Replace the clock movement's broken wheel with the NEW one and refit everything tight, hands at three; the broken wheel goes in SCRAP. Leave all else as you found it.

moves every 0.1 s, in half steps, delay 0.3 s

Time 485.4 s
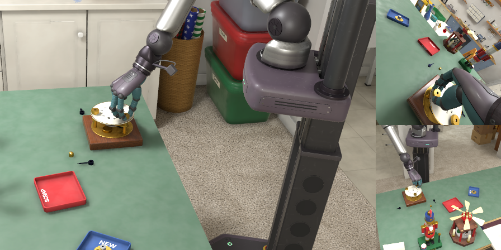C532 R477716606499600501436500423014t512531625i524559625m506562626r490543556l478542551e534595664

R499496501499426499500
R500494500
R501492499500492500500
R500492497
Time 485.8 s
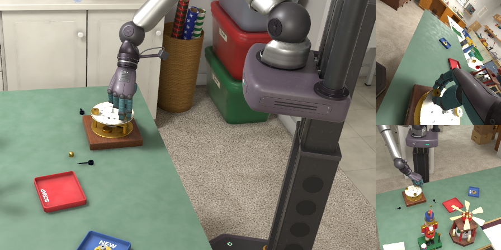C532 R477716607499600500501500400014t513532625i524559625m506562626r490543556l478542551e529603664

Rt502515496i499496499m500491496
hold
hold
R501494499
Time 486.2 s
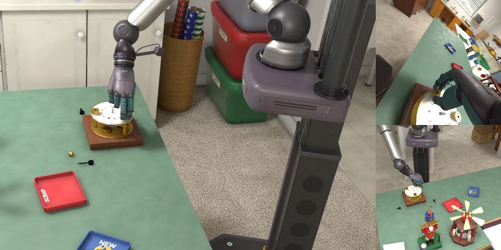C532 R477715607499600500505500400014t512532625i524559625m506562626r490543556l478542551e529603664

R501490499
R501484499
R501482499
R503486500
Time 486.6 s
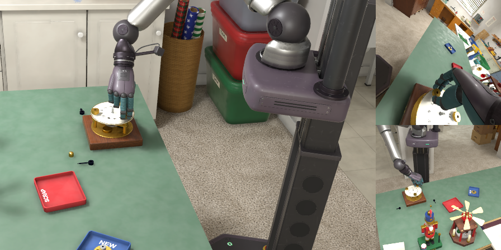C532 R477715607499600500504500400014t513532625i524560625m506562626r490543556l478542551e529603664

hold
hold
hold
hold
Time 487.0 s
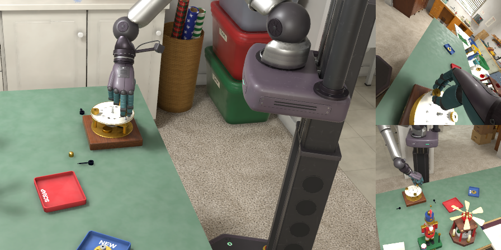C532 R477712606499600500504500400014t513532625i524560625m506562626r490543556l478542551e530601663

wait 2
R503490494500524500500
R505484489500550500500
R507484484500576500500
R509490481500590500500
R508496480500596500500t503516495
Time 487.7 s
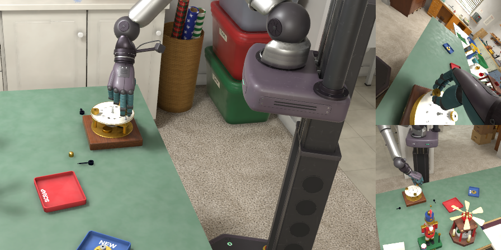C532 R477711606499600500493500400014t513532625i524560625m506562626r490543556l478542551e532599664

R508500480500598500500t503517494i499494498m500490495
R508502480499598501500t503519494i498493498m499489495
R509502481499598501500t502520494
R509504481501598501500e463486460
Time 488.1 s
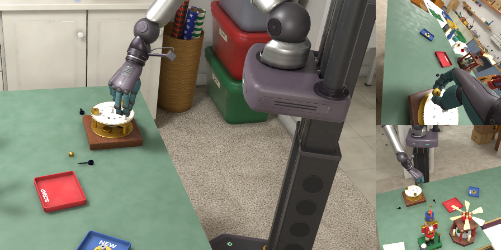C532 R478710602500600500442500419014t514532625i524560625m506562626r490543556l478542551e535591662

R509506481501598501500e450498453
R509510481503598500500e439514451
R509510481500598500500e433526448
R509510478500598500500e427536443
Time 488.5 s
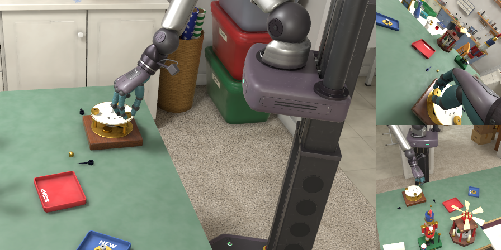C532 R479711599500600499407500464014t514533625i524561625m505562626r490543556l478542551e530587655

R509512478501598501500e425546440
R508514477503598500500e424556437
R506516479501598499500
R508518477501598499500
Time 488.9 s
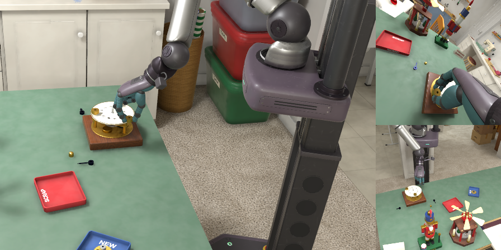C532 R480713596500600499402500522014t514533625i524561625m505562626r490543556l478542551e519592647

R508520477500598500500
R508522477500598500500e449572446
R506524479500598500500t501519493i499492497e458574457
R508528477500598500500e463578463
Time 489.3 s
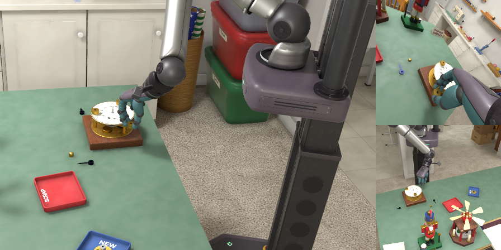C532 R482716593500600500426500567014t514533625i524561625m505562626r490543556l478542551e510600639

R509534478500598500500
R508542480500598500500
R508552480500594500500
R507564484500576500500
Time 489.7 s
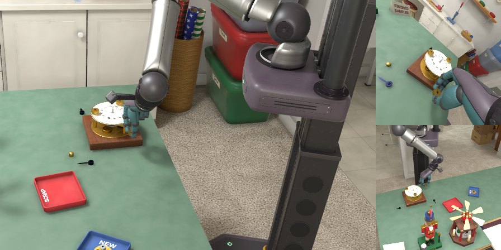C532 R483720589499600500475500597014t513532625i524560625m505562626r490543556l478542551e502612631

R507570490499556499500
R504558496499532499500
R503538500
Rt501514496i499496499m501491497
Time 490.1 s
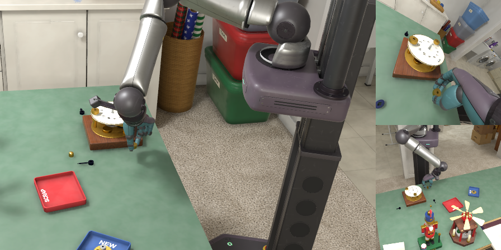C532 R484730586500600500527500596014t513532625i524560625m505562626r490543556l478542551e499625626

R501506501
R501500501
Ri499495498
hold
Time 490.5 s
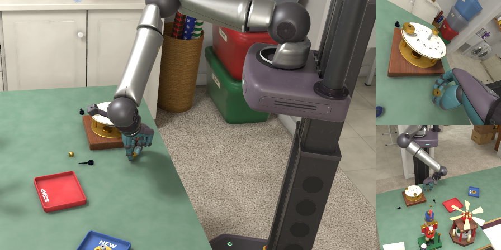C532 R484736585500600500537500593014t513532625i524560625m506563626r490543556l478542551e498632625

hold
hold
hold
R502498504
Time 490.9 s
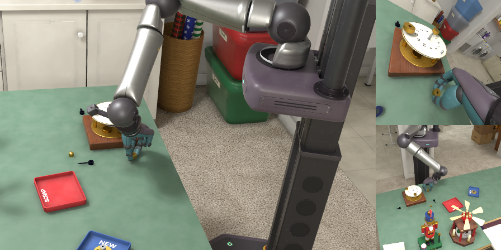C532 R484736585500600500537500593014t513532625i524560625m507563626r490543556l478542551e498632625

hold
hold
hold
hold
Rt501507498i500498499m499495498
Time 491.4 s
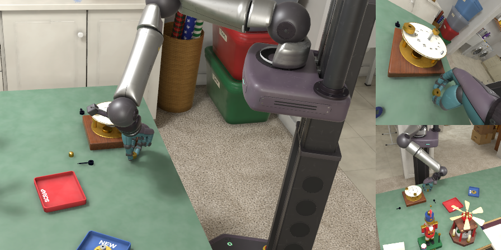C532 R484736585500600500537500593014t513532625i524560625m507563626r490543556l478542551e498632625

Rt501500500i500499500m500499500
Rt500498500i500502500m500502500
Rt500496500i500504500m501505500
Rt500492499i500510500m500509499r500499502l500499501
Rt501493499i500508500m500506499r501496504l501497503
Rt501496499i499504500m499502499r500499505l500499504
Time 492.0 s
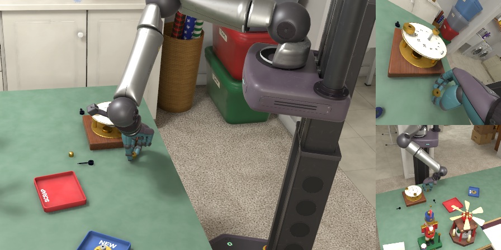C532 R484736585500600500537500593018t513530625i524562625m507564626r490543556l478542551e498632625

Rt501500500r500499503l501499503
R501486501501502501500t501501500r500501505l501500506
R500464503500504500500m500499500
R495438506500522500500e508474524
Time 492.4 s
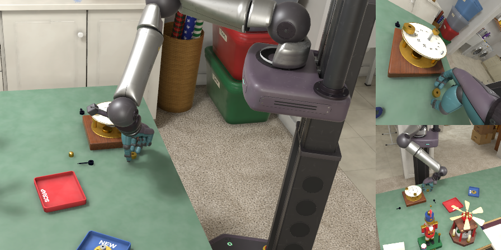C532 R484736585500600500537500593032t514523624i524569625m506571625r490541560l478540554e498632625

R486420515500552500500r500500502
R479420522500582500500r500499501
R471432528500600500500r500499501
R470448529500608500500r500499501
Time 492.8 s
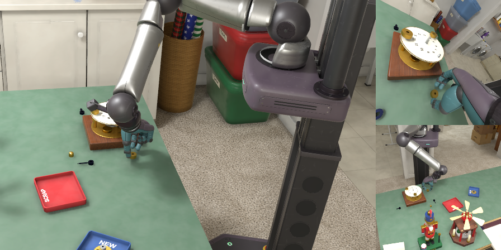C532 R483731586500600500540500592030t515524624i523569625m506570625r490541564l479539559e498629626

R470460529500612500500
R470466529500612500500e527514556
R470472529499612501500
R470476529497612500500
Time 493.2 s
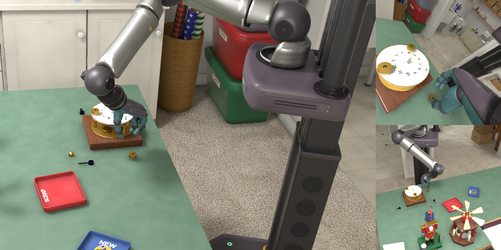C532 R478718590500600500586500552030t515524624i523569625m506569625r490540566l479539559e502626636

R470478529497612500500
R470482529499612499500
R470484529500612500500
R470486529500612500500
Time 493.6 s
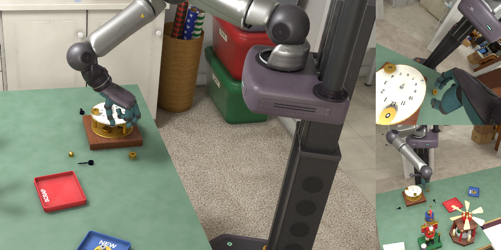C532 R473714594499600500600501496030t515524624i523569625m506569625r490540566l479539559e507628644

R470488529500612500500
R471490528500612500500e564498569
R470490529499612501500e571488567
R471490528499612501500e570480560
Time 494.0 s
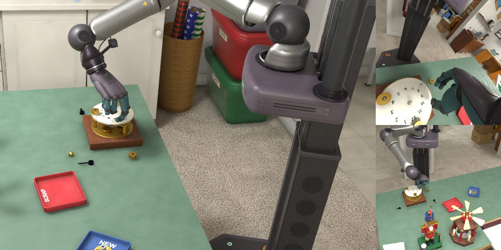C532 R468711599500600500575500434030t515524624i523569625m506569625r490540566l479539559e515628656

R471494528499612501500
R470492526500612500500
R470496526501612501500
R471496525501606501500
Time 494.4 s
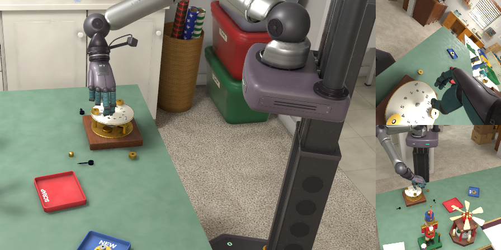C532 R462710604500600500518500402030t515524624i523569625m506569625r490540566l479539559e526626667

R474498522500598503500
R481498518500576503500
R490498510500544503500
hold
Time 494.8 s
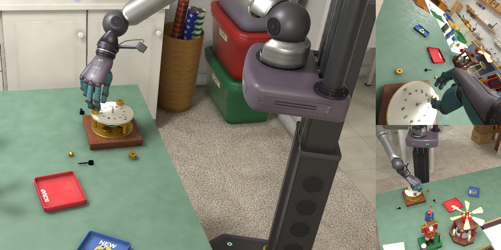C532 R457709609501600500454501411030t515524624i523569625m506569625r490540566l479539559e534615671

R501498501500504500500
hold
hold
hold
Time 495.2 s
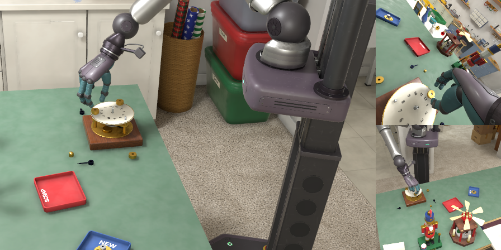C532 R454709612500600500427500432030t515524624i523569625m506569625r490540566l479539559e533603667

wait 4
R503500497
hold
hold
R501498499
hold
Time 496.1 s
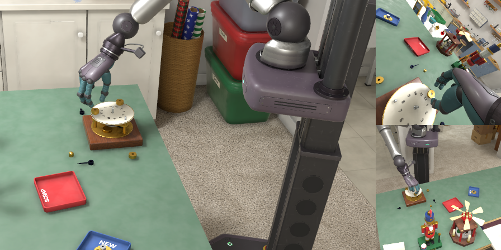C532 R454709611500600500427500432030t515524624i523569625m506569625r490540566l479539559e532603666

hold
R501516499
R501532499
R501540499
R501532501t500504500i500497500m500495500
R503520500
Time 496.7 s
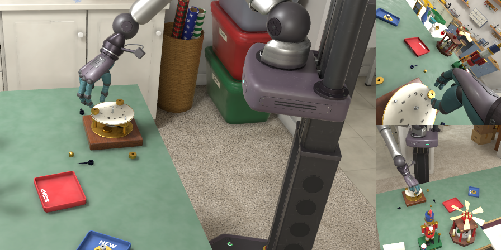C532 R454709611500600500427500432030t515524624i523569625m506569625r490540566l479539559e532603666

R503510500t500504500i500497500m500495500
Rt500504500i500497500m500495500
Ri500497500m500495500
Rt500503500i500497500m500501500
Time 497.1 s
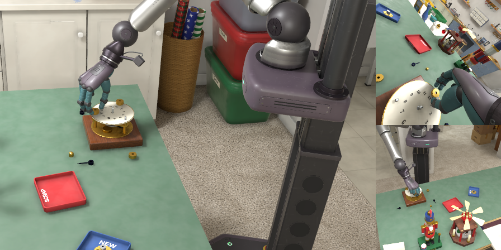C532 R454716611500600500427500432024t515527624i523567625m506566625r490540566l479539559e530607666

Rt500501500i500497500
Rt500499500i500496500m500501499
hold
Rt501506499i500499499m500497499
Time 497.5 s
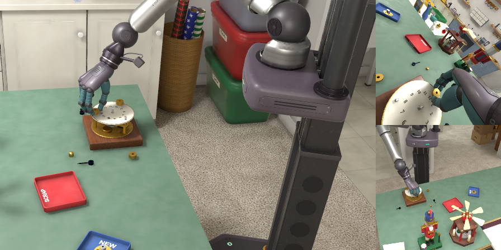C532 R454716611500600500427500432018t515530624i523563625m506564626r490540566l479539559e530607666

R501500499500492500500t501514496i499496498m500494498r500500497l500500498
R501500499500456500500t501515496i499495498m500493498
R500498500500414500500t501515495i499493498m500493497r500500497l501500497e515624539
R500498503500382500500t502518494i499493498m500492497r500500497
R500498503499366501500t502521492i499492497m499490496r500500497l501500498
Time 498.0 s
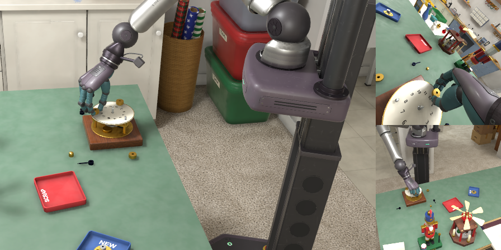C532 R454716611500600500427500431016t515531624i524562625m506563625r490540565l479539559e530608667

R500498500499362501500t501523491i498489496m499489495r500500497l500500498
R500498500497360500500t501526490i498488496m499487495r500500497l500500498
R500498497500360500500t501527489i498487495m500487494l500500498
R500498497501360499500t500526489r500501497l500501498
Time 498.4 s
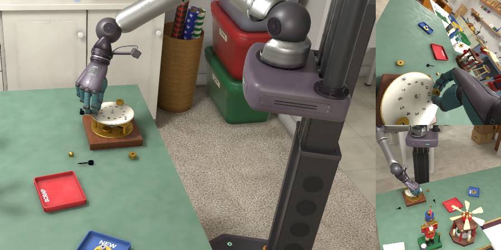C532 R454716611500600501477501403014t517533624i524561625m506562624r490540561l479540556e530628670

R500498497501360499500l500501498
R500498497501360499500
R500498497501360499500
R501498496501360499500r499501499l500501499
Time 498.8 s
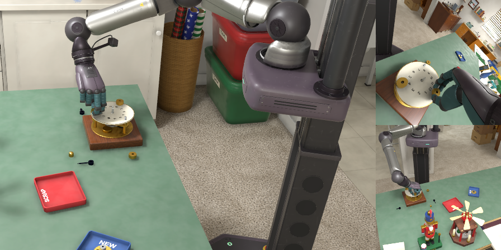C532 R453716611499600500556501417013t517534624i524561624m506562624r491540558l479540553e515635656

R501498496501360499500
R503498497501360499500
R503498497503360500500r500502499
R503498497501360501500
